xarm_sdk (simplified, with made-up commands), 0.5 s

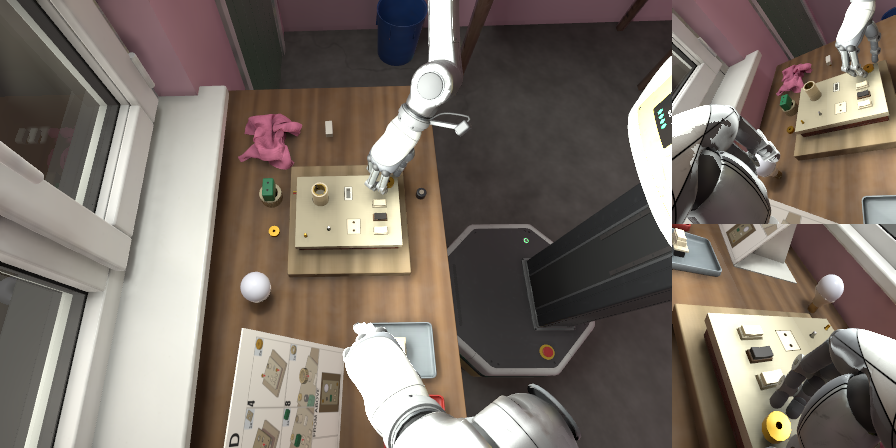R 479 -129 87, -1 0 -100, 75 67 -1, 33, tips 15 26 134, 26 76 136, 6 76 135, -11 44 71. L 531 268 288, 0 0 -100, -51 86 1, 73, tips 9 10 133, 16 -111 135, 7 -47 80, -11 -43 71. Base. Camera 578 290 871, 2 -37 -93, -100 0 -3
right.set_servo_cartesian([479.5, -129.3, 86.9, -179.6, -0.7, 131.7])
right.set_gripper_position(274)
right.move_thumb(14.5, 26.2, 134.1)
right.move_index(25.8, 75.6, 135.7)
right.move_middle(6.4, 76.0, 135.2)
right.move_ring(-10.7, 43.6, 71.0)
left.set_servo_cartesian([530.6, 267.7, 288.2, 179.7, -0.1, -149.4])
left.set_gripper_position(598)
left.move_thumb(8.7, 10.3, 132.9)
left.move_index(16.4, -110.6, 134.8)
left.move_middle(6.7, -47.1, 80.4)
left.move_ring(-10.7, -43.3, 71.2)
base.move(0.0, 0.0, 0.0)

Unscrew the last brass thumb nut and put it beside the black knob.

right.set_servo_cartesian([478.2, -128.6, 84.6, -179.9, 0.0, 92.5])
right.set_gripper_position(107)
right.move_thumb(16.0, 34.2, 133.7)
right.move_index(25.8, 66.9, 135.7)
right.move_middle(6.9, 67.2, 135.3)
right.move_ring(-10.8, 43.7, 71.2)
left.set_servo_cartesian([531.1, 268.6, 287.8, 179.7, 0.0, -149.4])
left.set_gripper_position(595)
left.move_thumb(8.3, 9.7, 133.4)
left.move_index(16.3, -112.3, 134.8)
left.move_middle(6.7, -47.1, 80.6)
left.move_ring(-10.7, -43.3, 71.1)
base.move(0.0, -0.1, 0.0)
